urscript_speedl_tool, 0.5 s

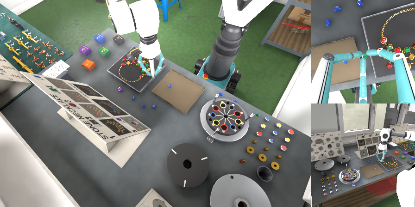R -51 596 460, 0 100 0, -12 0 99, 11, tips 0 -8 199, 14 8 200, -10 6 199. Base. Camera 668, -6 88 46, 100 7 0

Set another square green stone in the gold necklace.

speedl(in_tool([0.090, 0.197, 0.011, 0.00, -0.01, -0.43]), a=5)
rq_move(255)
set_thumb([0.000, 0.000, 0.000])
set_index([0.000, 0.000, 0.000])
set_middle([0.000, 0.000, 0.000])
set_base([0.000, 0.000, 0.000])
